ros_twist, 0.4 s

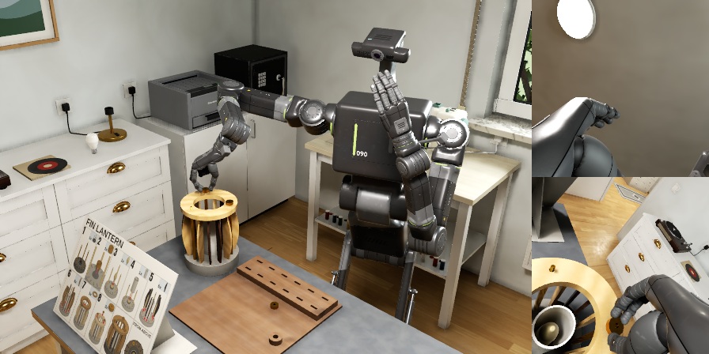R 308 -496 1081, 0 0 -100, 32 -95 0, 17, tips 13 31 124, 23 63 125, 6 62 125, -10 43 56, -22 42 51. L 220 38 1453, -58 -62 53, -64 -4 -76, 96, tips 15 12 123, 21 -106 124, 4 -106 125, -13 -107 122, -28 -104 102. Base. Camera 1668 295 1885, -83 -35 -44, -39 92 0

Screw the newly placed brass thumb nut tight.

right_twist: {linear: {x: -0.001, y: 0.000, z: 0.000}, angular: {x: 0.00, y: 0.00, z: 0.00}}
right_gripper: {position: 0.017}
right_thumb: {thumb_x: -0.010, thumb_y: -0.036, thumb_z: 0.009}
right_index: {index_x: 0.002, index_y: 0.018, index_z: 0.005}
right_middle: {middle_x: 0.000, middle_y: 0.017, middle_z: 0.006}
right_ring: {ring_x: 0.000, ring_y: 0.000, ring_z: 0.000}
right_little: {little_x: 0.000, little_y: 0.000, little_z: 0.000}
left_twist: {linear: {x: -0.001, y: 0.000, z: 0.000}, angular: {x: 0.00, y: 0.00, z: 0.00}}
left_gripper: {position: 0.096}
left_thumb: {thumb_x: 0.000, thumb_y: 0.000, thumb_z: 0.000}
left_index: {index_x: 0.000, index_y: 0.000, index_z: 0.000}
left_middle: {middle_x: 0.000, middle_y: 0.000, middle_z: 0.000}
left_ring: {ring_x: 0.000, ring_y: 0.000, ring_z: 0.000}
left_little: {little_x: 0.000, little_y: 0.000, little_z: 0.000}
cmd_vel: {linear: {x: 0.000, y: 0.000}, angular: {z: 0.000}}
